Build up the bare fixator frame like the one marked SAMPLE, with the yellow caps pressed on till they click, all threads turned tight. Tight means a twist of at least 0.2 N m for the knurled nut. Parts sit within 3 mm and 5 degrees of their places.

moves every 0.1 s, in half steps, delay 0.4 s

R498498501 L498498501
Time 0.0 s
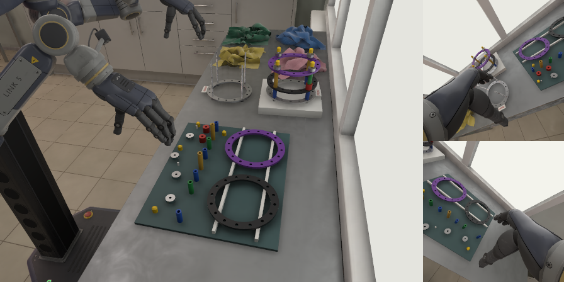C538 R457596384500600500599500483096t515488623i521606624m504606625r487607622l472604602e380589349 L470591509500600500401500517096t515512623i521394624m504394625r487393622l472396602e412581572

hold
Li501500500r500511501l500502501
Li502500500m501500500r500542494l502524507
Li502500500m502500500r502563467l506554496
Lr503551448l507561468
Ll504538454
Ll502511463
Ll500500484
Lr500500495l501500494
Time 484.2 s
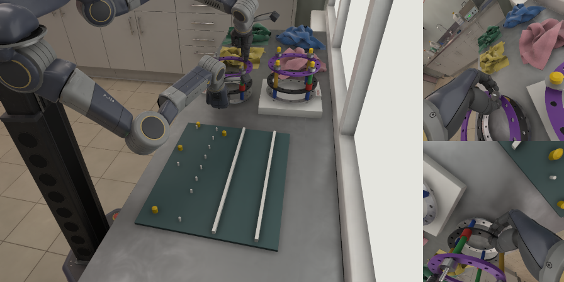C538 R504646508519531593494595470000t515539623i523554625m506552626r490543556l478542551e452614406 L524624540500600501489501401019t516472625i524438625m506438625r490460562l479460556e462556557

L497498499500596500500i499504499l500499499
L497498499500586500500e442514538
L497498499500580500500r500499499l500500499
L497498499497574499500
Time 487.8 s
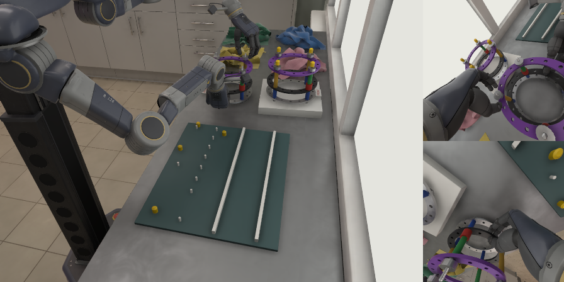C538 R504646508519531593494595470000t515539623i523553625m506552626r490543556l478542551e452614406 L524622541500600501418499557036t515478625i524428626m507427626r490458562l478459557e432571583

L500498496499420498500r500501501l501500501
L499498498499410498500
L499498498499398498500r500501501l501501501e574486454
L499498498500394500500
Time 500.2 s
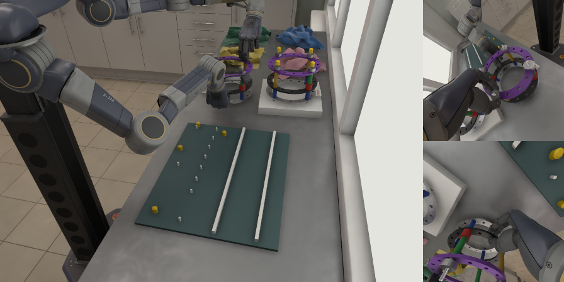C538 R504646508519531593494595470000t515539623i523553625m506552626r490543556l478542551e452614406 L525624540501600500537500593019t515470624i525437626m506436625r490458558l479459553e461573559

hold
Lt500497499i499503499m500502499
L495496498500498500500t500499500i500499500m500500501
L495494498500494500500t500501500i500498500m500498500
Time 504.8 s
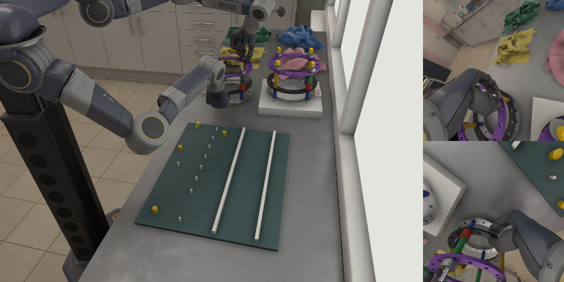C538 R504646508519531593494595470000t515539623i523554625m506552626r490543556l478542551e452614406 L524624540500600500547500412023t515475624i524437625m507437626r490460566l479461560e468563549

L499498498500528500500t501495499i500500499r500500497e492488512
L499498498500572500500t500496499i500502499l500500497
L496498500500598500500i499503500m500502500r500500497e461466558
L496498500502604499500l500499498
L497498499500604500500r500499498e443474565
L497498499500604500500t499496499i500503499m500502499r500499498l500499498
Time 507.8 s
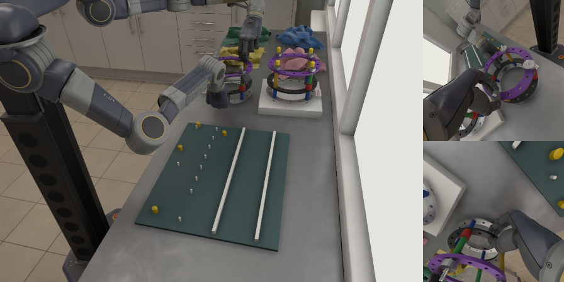C538 R504646508519531593494595470000t515539623i523553625m506552626r490543556l478542551e452613406 L525625540501600499537501593019t514472624i524438625m506439625r490458558l478459553e462573558

L497496499502494499500t500502500i500498500m500499500
L496492500500492500500t500503500i500497500m500497500
L496488500500482500500t500505500i500497500m500496500e490496517
L497484497500470500500t500506500i500493499m500492499r500500502l500500502e476492532
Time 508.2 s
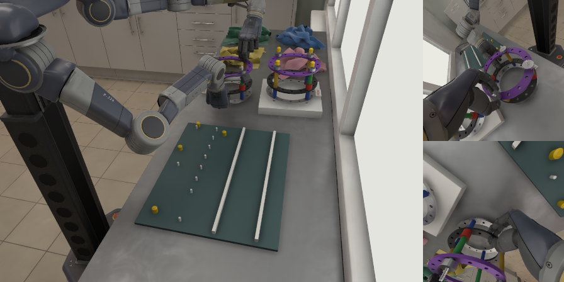C538 R504646508519531593494595470000t515539623i523554625m506552626r490543556l478542551e452613406 L524624540500600500538500593020t514472624i524437626m506438625r490458558l478459553e463573558

L495486498500446500500t501503500r500500503l501502503
L495492498500416500500i500496500r500500504l500501503
L495496498499398498500m500499500r500500503e409518578
L497498497499392498500l500500502
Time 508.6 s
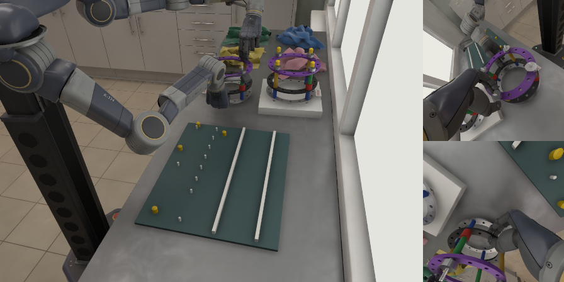C538 R504646508519531593494595470000t515539623i523553625m506552626r490543556l478542551e452613406 L525623540500600500527500596027t514476624i524433626m506434626r490458558l478459553e460573561

L497498497499398498500r500500502e421494549
L498498496499408498500r500500502l501500502e439464535
L498498496497414499500e460442523
L498498496497422499500r500501501
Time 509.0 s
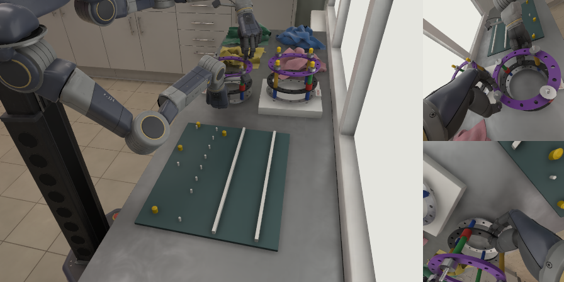C538 R504646508519531593494595470000t515539623i523554625m506552626r490543556l478542551e452613406 L524622541500600501464499593035t515478624i524428625m506428625r490458563l478460556e445575576

L498498496499428498500r500501501l500501501
L497498497499430498500e506452493
L496498495500428500500r500501501e521472487
L498498496498424501500
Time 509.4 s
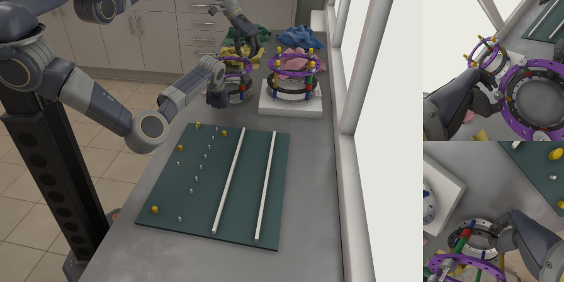C538 R504646508519531593494595470000t515539623i523553625m506552626r490543556l478542551e452613406 L524622541500600501413499549035t515478624i524428625m506428625r490458565l479460559e431567584

L499496498499418498500
L499498498499406498500e563480460
L499498498500396500500
L499498498500392500500e587500435
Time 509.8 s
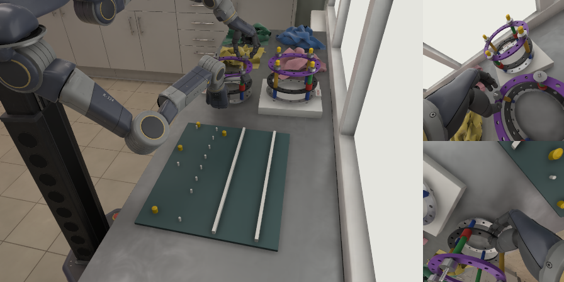C538 R504646508519531593494595470000t515539623i523554625m506552626r490543556l478542551e452614406 L524622540500600501400500497035t515478624i524428625m506428625r490460566l478461559e432557583

L499498498500392500500
L497498497500392500500e579518425
L496500495498390501500
L497500497498390501500e564526421
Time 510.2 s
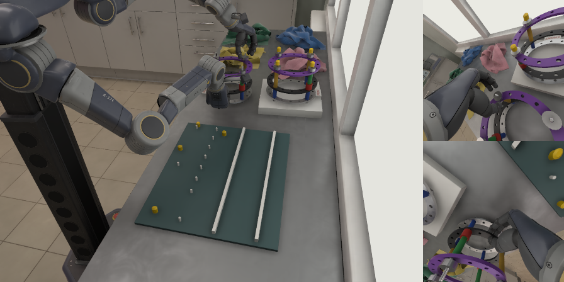C538 R504646508519531593494595470000t515539623i523554625m506552626r490543556l478542551e452614406 L524622540500600500427500432035t515478624i524428625m506428625r490460566l478461560e444554575

L495504498499400503500e551522426
L495508498501428502500
L495514498500458500500
L497510497500482500500
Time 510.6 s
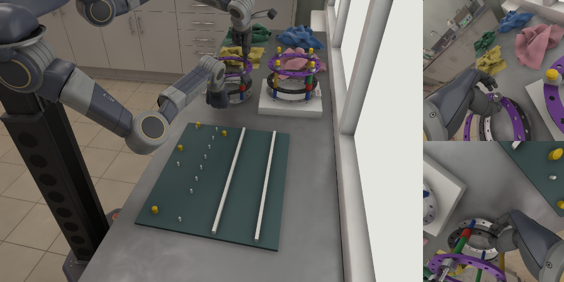C538 R504646508519531593494595470000t515539623i523553625m506552626r490543556l478542551e452613406 L525622540501600500500500400035t515478624i524428625m506428625r490460566l478461560e460557560

hold
hold
hold
hold
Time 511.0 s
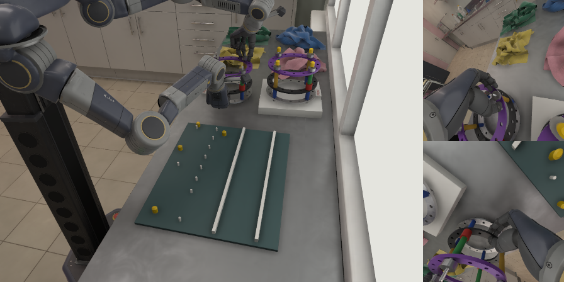C538 R504646508519531593494595470000t515539623i523554625m506552626r490543556l478542551e452614406 L524624540500600500546500411035t515478624i524428625m506428625r490460566l478461560e467562550

hold
L497496499
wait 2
Lt500499500i500502500
Lt500496500i500505500m500504500
Li500505500
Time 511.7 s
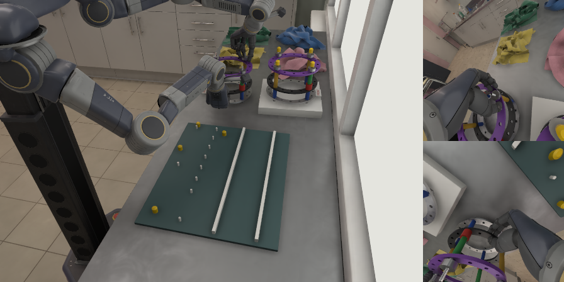C538 R504646508519531593494595470000t515539623i523554625m506552626r490543556l478542551e452614406 L525624540500600500546500411035t515478624i524428625m506428625r490460566l478461560e468562549

Lt500496500i500505500m500504500
Lt500496500i500505500m500504500
Li500505500m500504500
Lt500497500i500506500m500504500
Lt500501500i500504500m500504500
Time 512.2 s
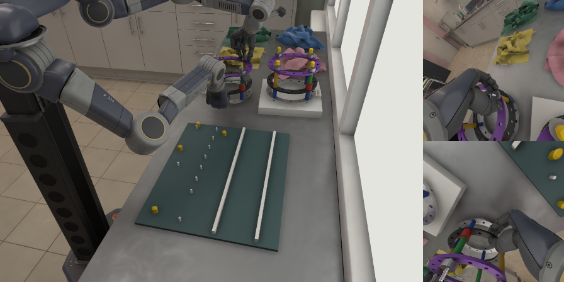C538 R504646508519531593494595470000t515539623i523554625m506552626r490543556l478542551e452614406 L525624540500600500546500411027t515475624i524433625m506432625r490460566l478461560e468562549

Lt500498500i499502499m501500500
Lt501493498i499503498m500501499r500500498l501500498
Li499502499r500500497
L498498496500530500500t501492498i499504499m500503499r500500497l501499497
L497498499500574500500t501494499r500500497e471474545
